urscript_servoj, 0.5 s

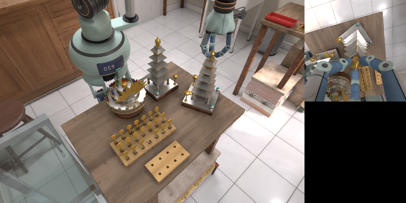R joints -29 26 83 -4 64 66, 472 263 259, 0 0 -100, 82 -57 0, 17, tips 0 -16 147, 15 8 146, -14 8 146. Torso joints 272. Base. Camera 856 -201 655, -57 31 -76, 51 86 -3
servoj([-0.5090, 0.4609, 1.4432, -0.0728, 1.1191, 1.1460])
rq_move(224)
set_thumb([0.000, -0.016, 0.147])
set_index([0.015, 0.008, 0.146])
set_middle([-0.014, 0.008, 0.146])
set_torso([0.272])
set_base([0.000, 0.000, 0.0000])

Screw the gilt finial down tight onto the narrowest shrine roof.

servoj([-0.5080, 0.4648, 1.4422, -0.0700, 1.1145, 1.9824])
rq_move(250)
set_thumb([0.000, -0.004, 0.141])
set_index([0.000, 0.000, 0.138])
set_middle([-0.001, -0.003, 0.138])
set_base([0.000, 0.000, -0.0001])
